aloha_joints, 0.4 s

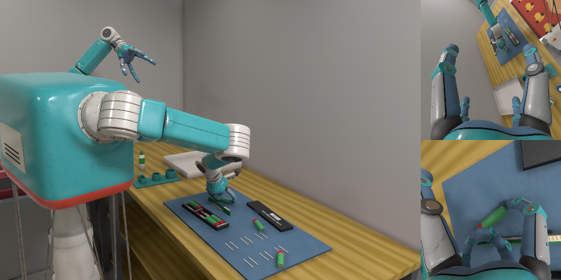R joints 68 31 -94 81 41 -48 -105, 556 -107 27, 51 13 -85, -83 -20 -53, 67, tips 0 -98 106, 43 0 123, 0 -17 79, -43 0 123. L joints 56 64 -5 89 -61 97 -142, 460 297 507, 14 -81 -57, -97 0 -25, 126, tips 0 73 123, 73 0 123, 0 -73 123, -73 0 123. Torso joints 522. Camera -359 -981 619, 67 69 -27, 72 -69 1
[0.982, 1.118, -0.080, 1.552, -1.066, 1.685, -2.477, 1.00, 0.000, 0.073, 0.123, 0.073, 0.000, 0.123, 0.000, -0.073, 0.123, -0.073, 0.000, 0.123, 1.185, 0.538, -1.633, 1.414, 0.711, -0.836, -1.830, 0.53, 0.000, -0.098, 0.106, 0.043, 0.000, 0.123, 0.000, -0.017, 0.079, -0.043, 0.000, 0.123, 0.522]

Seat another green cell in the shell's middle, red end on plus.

[0.982, 1.118, -0.080, 1.552, -1.066, 1.685, -2.477, 1.00, 0.000, 0.073, 0.123, 0.073, 0.000, 0.123, 0.000, -0.073, 0.123, -0.073, 0.000, 0.123, 1.187, 0.536, -1.632, 1.411, 0.713, -0.836, -1.832, 0.53, 0.000, -0.098, 0.105, 0.043, 0.000, 0.123, 0.000, -0.017, 0.079, -0.043, 0.000, 0.123, 0.522]
